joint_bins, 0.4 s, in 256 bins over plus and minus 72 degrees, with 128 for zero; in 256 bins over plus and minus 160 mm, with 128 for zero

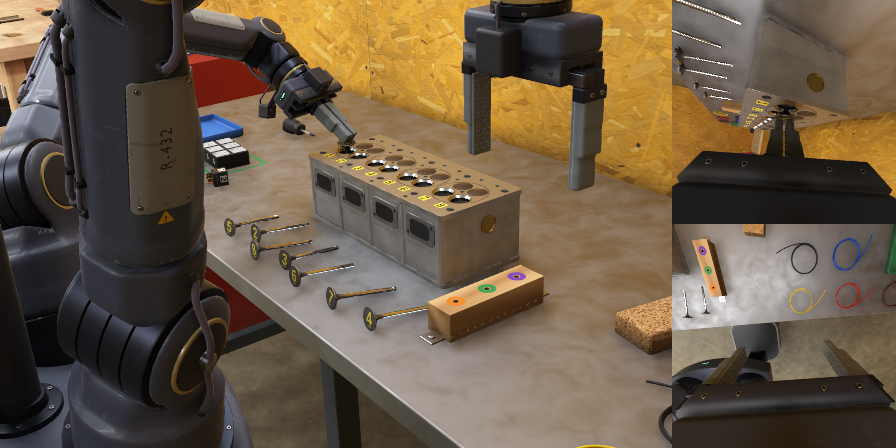R joints -25 0 -26 88 -20 91 -1, 376 -320 1171, 0 0 -100, 0 -100 0, 110. L joints 39 48 25 60 16 73 82, 599 319 992, 24 -75 -61, 94 34 -5, 3. Torso joints 520. Camera -115 -812 1416, 47 78 -40, 84 -54 -7

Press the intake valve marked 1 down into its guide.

128 128 128 128 128 128 128 255 129 130 127 129 128 126 126 15 128
